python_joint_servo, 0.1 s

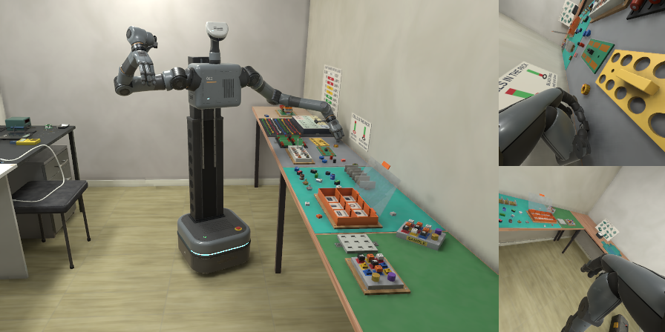R joints -29 76 76 128 98 -99 20, 353 -457 434, 0 0 -100, 100 0 0, 96, tips 17 -13 122, 29 106 123, 6 107 125, -18 107 121. L joints -28 53 32 82 88 -48 -76, 349 722 16, 22 34 -91, -92 39 -7, 4, tips 17 -30 108, 25 -57 110, 6 -44 69, -13 -41 61. Torso joints 682. Base. Camera 2063 -862 644, -83 45 -34, 47 88 2
right.servo_j([-0.513, 1.323, 1.319, 2.234, 1.704, -1.724, 0.355])
right.gripper.move(0.096)
right.move_thumb(0.017, -0.013, 0.122)
right.move_index(0.029, 0.106, 0.123)
right.move_middle(0.006, 0.107, 0.125)
right.move_ring(-0.018, 0.107, 0.121)
left.servo_j([-0.481, 0.918, 0.564, 1.435, 1.536, -0.845, -1.319])
left.gripper.move(0.004)
left.move_thumb(0.017, -0.030, 0.108)
left.move_index(0.025, -0.057, 0.110)
left.move_middle(0.006, -0.044, 0.069)
left.move_ring(-0.013, -0.041, 0.061)
torso.move(0.682)
base.move(0.000, 0.000, 0.000)

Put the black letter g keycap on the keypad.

right.servo_j([-0.513, 1.321, 1.319, 2.233, 1.704, -1.724, 0.354])
left.servo_j([-0.562, 0.906, 0.591, 1.578, 1.478, -0.814, -1.187])
left.gripper.move(0.000)
left.move_thumb(0.018, -0.035, 0.106)
left.move_index(0.025, -0.053, 0.107)
left.move_middle(0.006, -0.044, 0.067)
left.move_ring(-0.013, -0.041, 0.060)
